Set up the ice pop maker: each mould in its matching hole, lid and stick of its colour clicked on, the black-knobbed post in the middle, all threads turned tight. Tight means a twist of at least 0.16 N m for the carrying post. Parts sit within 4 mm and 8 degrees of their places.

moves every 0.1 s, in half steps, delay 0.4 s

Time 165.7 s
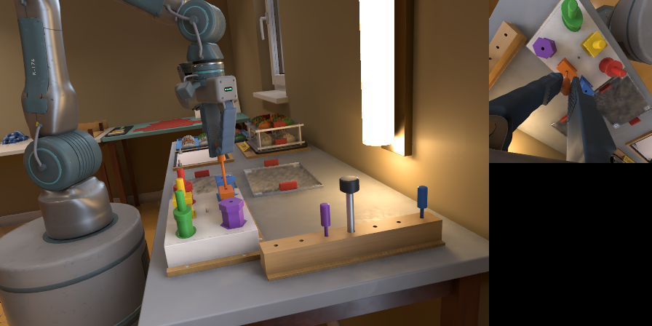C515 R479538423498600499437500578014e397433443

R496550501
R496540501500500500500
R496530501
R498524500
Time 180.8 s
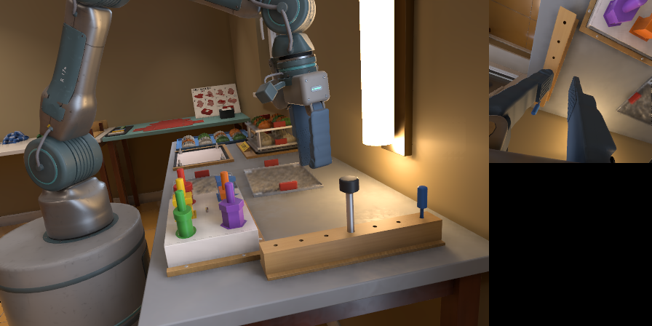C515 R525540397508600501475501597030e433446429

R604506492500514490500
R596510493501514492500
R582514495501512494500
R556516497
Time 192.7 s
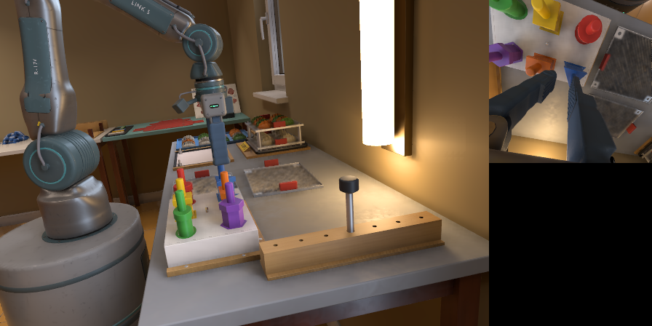C515 R479546439501600501484499599025e398433445

R498500498
R498490500
R496478503
R500466500498498498520
R518462483
R541464463500494500500
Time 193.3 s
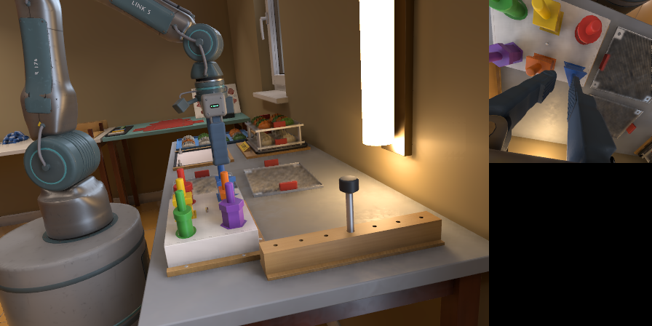C515 R479546439500600501484499599025e397433445

R562474444500488502500
R572482432500482500500
R576488428500480500500
R575490426500480498500
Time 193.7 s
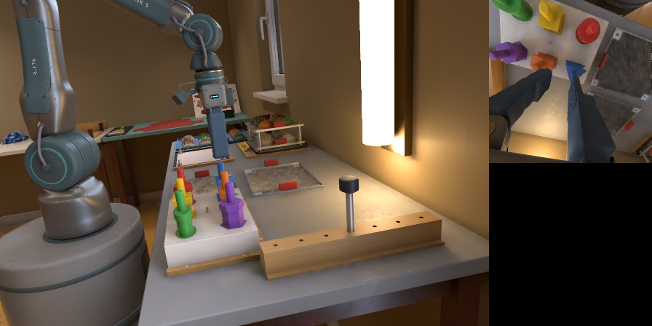C515 R480540438501600500483501599044e395433445

R578492427498482498500
R578492427498482498500
R578492429498482498500
R576492428500482498500
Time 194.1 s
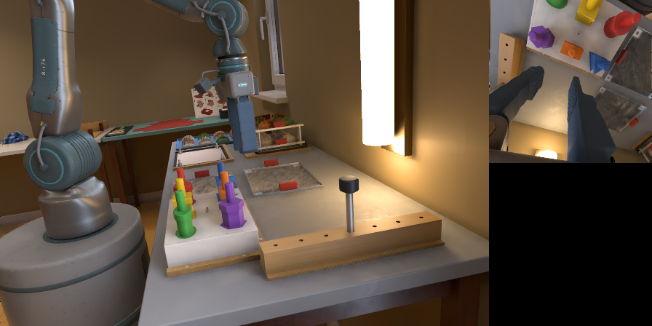C515 R494536425500600501472499596045e409435442

R576494429500482498500
R574496430498480498500
R569500435498482498500
R560502442498484498500
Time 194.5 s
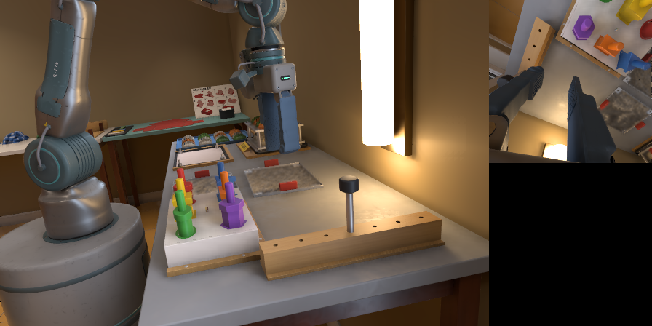C515 R510535410500600500460499592045e424441435

R542510459
R527514476
R509508493500500498500
R502500500
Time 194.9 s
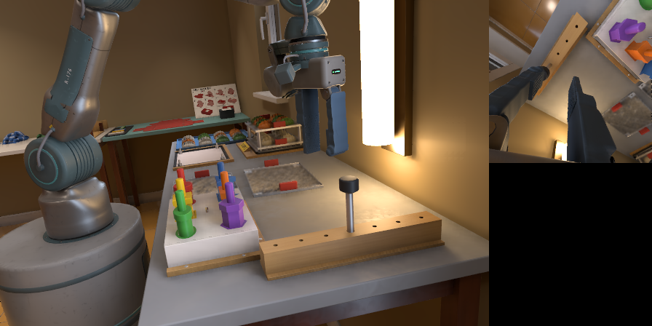C515 R526535395500600500448500585045e439449427

hold
hold
hold
hold
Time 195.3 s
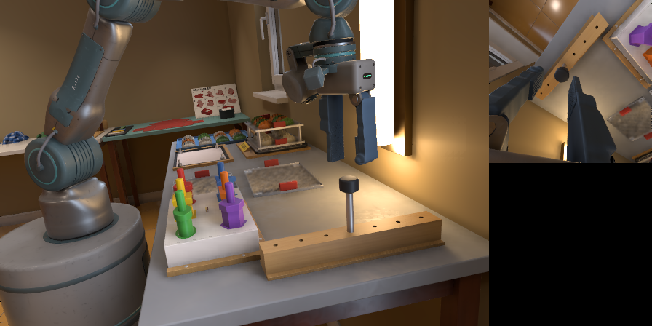C515 R533537389500600500445500583045e446455423

R496498503
hold
hold
R496496503
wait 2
R498508502500510500500
R500520502500518500500
R503532504500520498500
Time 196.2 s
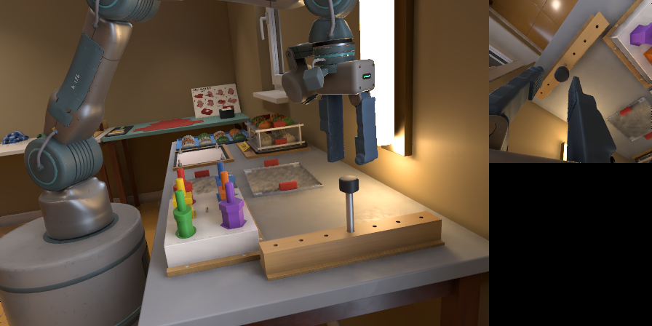C515 R533537389500600500445500583045e446455423

R502536502500518498500
R498536502500512498500
R498532500502506500500
R498524500
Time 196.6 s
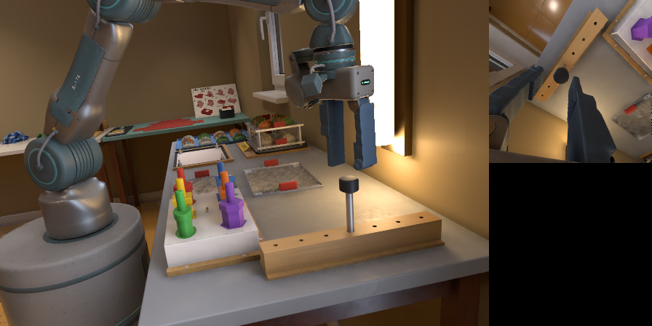C515 R533540389500600500451500587045e446455423

R498516498500500500500
R498506498
R498500500
hold
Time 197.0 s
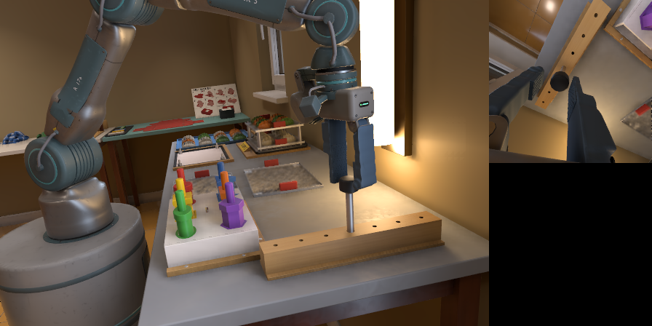C515 R534548390501600501458500591045e448456422

R498498502500500500460
R498496500500500500460
R496496501500500500460
R496496501500500500469
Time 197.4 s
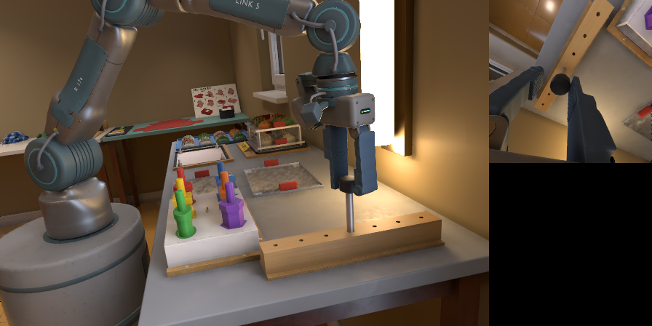C515 R534550389501600500458500591045e448457422

R496494503
R498480502
R498460502
R498430500
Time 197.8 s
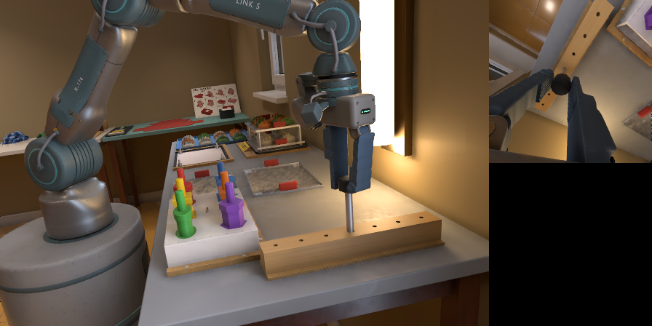C515 R534550389501600501458500591030e448457422

R494408503
R481396507
R468402513500498500500
R456422519500488500500
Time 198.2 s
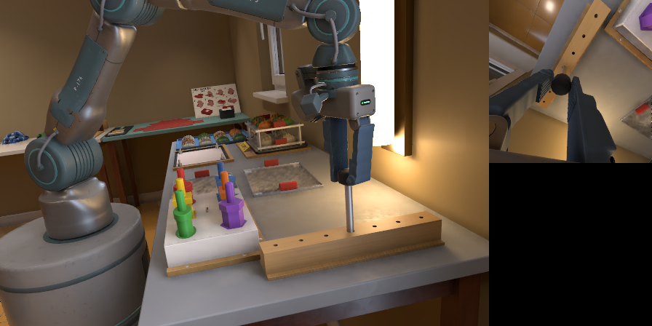C515 R534545389501600501458500591030e448457422

R451446522500478500500
R443466525500470500500
R434474529500464500500
R424484532500462500500
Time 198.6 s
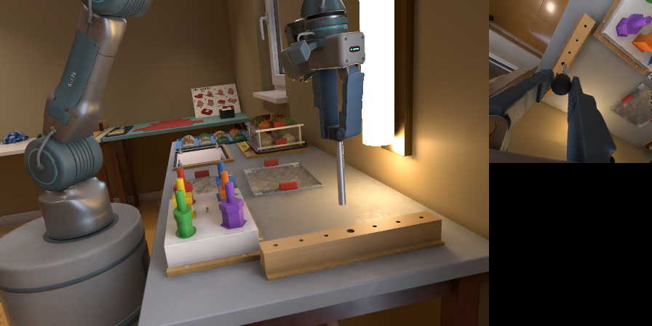C515 R530525391501600500457500590030e442452424

R416490535498462500500
R413494538498462502500
R409496540500462502500
R411496538500462502500
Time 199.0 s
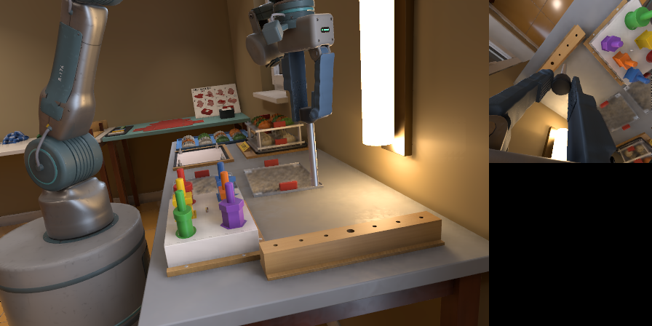C515 R518519396501600501438500578030e431444429

R409496538500462502500
R411496538500462502500
R413498538500462500500
R418502535500462500500
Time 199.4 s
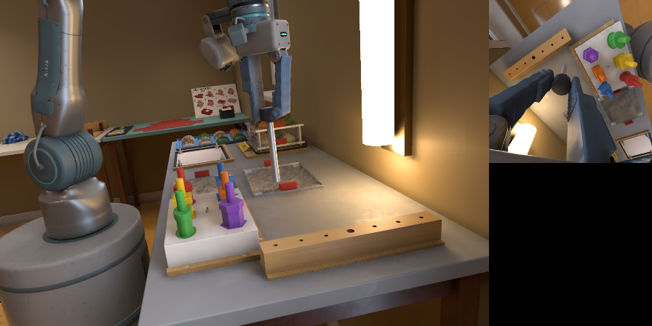C515 R501519404501600500419501559030e415437435

R426506532500462502500
R436512528500464502500
R443518525500468502500
R449532522500480502500
